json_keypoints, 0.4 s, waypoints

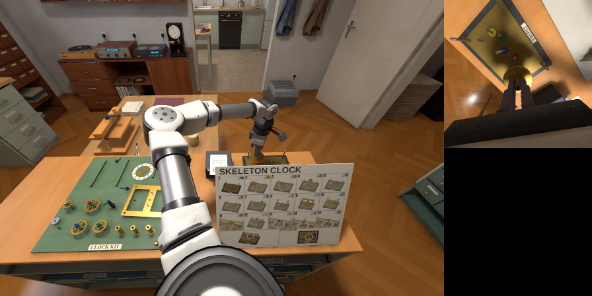R 763 -175 112, -1 -1 -100, -90 44 0, 11. Base. Camera 251 -2 661, 70 -2 -71, -3 -100 0
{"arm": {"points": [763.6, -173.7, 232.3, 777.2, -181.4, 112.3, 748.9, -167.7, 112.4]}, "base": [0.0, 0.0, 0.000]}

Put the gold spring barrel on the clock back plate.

{"arm": {"points": [761.3, -177.2, 222.3, 769.9, -182.8, 102.4, 751.9, -174.2, 102.3]}, "base": [0.0, 0.2, 0.000]}
